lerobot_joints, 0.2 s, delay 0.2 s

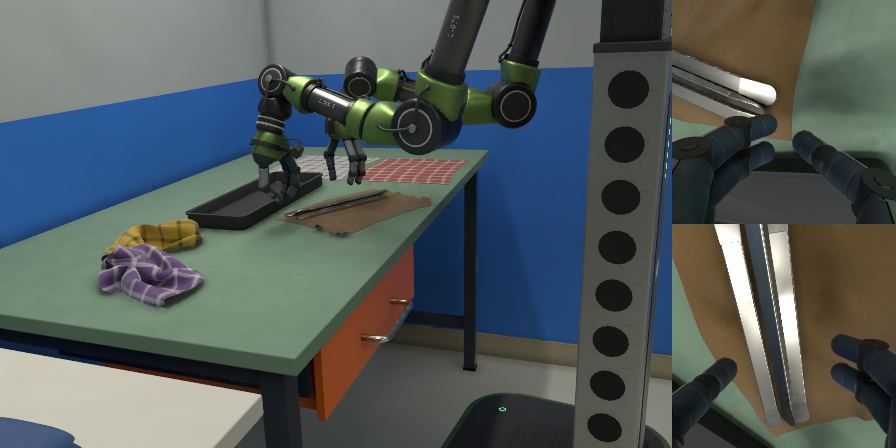R joints -34 9 100 -29 -85 -123, 501 11 876, -2 9 -100, -90 42 5, 69, tips 0 -44 146, 12 42 147, -12 42 147. L joints -5 13 95 -22 -100 -100, 561 180 870, 3 -31 -95, 19 94 -30, 12, tips 0 15 145, 12 -14 147, -12 -14 147. Torso joints 648. Base. Camera -250 1322 1204, 49 -82 -28, -87 -50 -5
{"right_j1.pos": -33.9, "right_j2.pos": 9.0, "right_j3.pos": 100.3, "right_j4.pos": -29.0, "right_j5.pos": -85.4, "right_j6.pos": -123.2, "right_grip.pos": 55, "right_thumb_x.pos": 0.0, "right_thumb_y.pos": -43.7, "right_thumb_z.pos": 145.6, "right_index_x.pos": 11.5, "right_index_y.pos": 42.5, "right_index_z.pos": 146.9, "right_middle_x.pos": -11.5, "right_middle_y.pos": 42.3, "right_middle_z.pos": 146.6, "left_j1.pos": -4.8, "left_j2.pos": 13.5, "left_j3.pos": 94.6, "left_j4.pos": -22.5, "left_j5.pos": -100.3, "left_j6.pos": -99.7, "left_grip.pos": 9, "left_thumb_x.pos": 0.0, "left_thumb_y.pos": 15.0, "left_thumb_z.pos": 145.4, "left_index_x.pos": 11.5, "left_index_y.pos": -13.6, "left_index_z.pos": 146.9, "left_middle_x.pos": -11.5, "left_middle_y.pos": -13.6, "left_middle_z.pos": 146.7, "t1.pos": 648.2, "forward.pos": 0.0, "left.pos": 0.0, "turn_left.pos": 0.0}

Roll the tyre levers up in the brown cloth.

{"right_j1.pos": -32.0, "right_j2.pos": 12.6, "right_j3.pos": 91.9, "right_j4.pos": -19.0, "right_j5.pos": -75.1, "right_j6.pos": -121.6, "right_grip.pos": 55, "right_thumb_x.pos": 0.0, "right_thumb_y.pos": -43.9, "right_thumb_z.pos": 145.6, "right_index_x.pos": 11.5, "right_index_y.pos": 42.5, "right_index_z.pos": 146.9, "right_middle_x.pos": -11.5, "right_middle_y.pos": 42.7, "right_middle_z.pos": 146.6, "left_j1.pos": -5.0, "left_j2.pos": 20.0, "left_j3.pos": 81.7, "left_j4.pos": -16.2, "left_j5.pos": -102.4, "left_j6.pos": -87.4, "left_grip.pos": 9, "left_thumb_x.pos": 0.0, "left_thumb_y.pos": 15.2, "left_thumb_z.pos": 145.5, "left_index_x.pos": 11.5, "left_index_y.pos": -13.5, "left_index_z.pos": 147.0, "left_middle_x.pos": -11.5, "left_middle_y.pos": -13.5, "left_middle_z.pos": 147.0, "t1.pos": 648.2, "forward.pos": 0.1, "left.pos": 0.0, "turn_left.pos": 0.0}
